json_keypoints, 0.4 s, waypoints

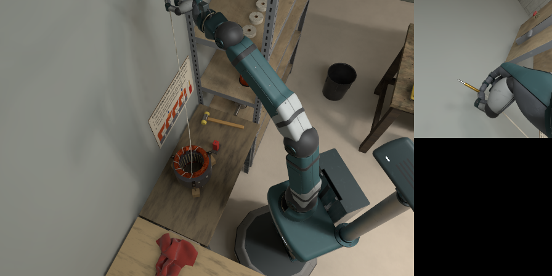R 320 -557 1884, 86 -52 -3, -52 -86 -2, 0, tips 18 35 106, 20 51 108, 7 44 67. Base. Camera 443 246 2517, -11 -46 -88, -94 35 -6
{"arm": {"points": [217.5, -495.0, 1887.7, 325.4, -548.3, 1884.0, 315.1, -565.4, 1883.7], "thumb": [18.2, 34.9, 106.2], "index": [19.8, 50.5, 108.1], "middle": [6.8, 44.4, 66.8]}, "base": [0.0, 0.0, 0.000]}

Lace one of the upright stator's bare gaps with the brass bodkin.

{"arm": {"points": [220.4, -491.1, 1845.6, 326.6, -542.9, 1822.2, 316.6, -560.3, 1824.2], "thumb": [18.1, 37.0, 105.3], "index": [20.2, 47.5, 106.1], "middle": [6.8, 44.4, 67.0]}}
